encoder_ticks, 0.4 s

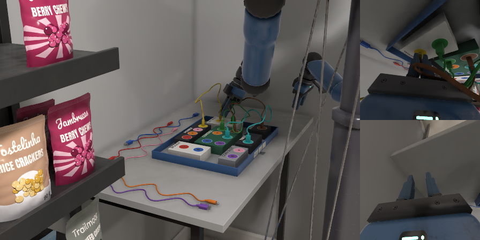R joints 6 6 103 0 -86 -34, 550 -263 880, 39 -4 -92, -43 87 -22, 32. L joints -27 31 63 -29 -101 104, 581 81 873, 9 48 -87, -99 17 -1, 11. Torso joints 712. Base. Camera -1048 900 1468, 88 -34 -33, -36 -93 -1
2114,2111,3222,2048,1075,1658,32,1743,2402,2761,1721,897,3226,11,712,0,0,2048

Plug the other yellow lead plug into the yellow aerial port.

2113,2113,3219,2048,1075,1659,32,1746,2408,2734,1729,912,3232,0,711,0,0,2048
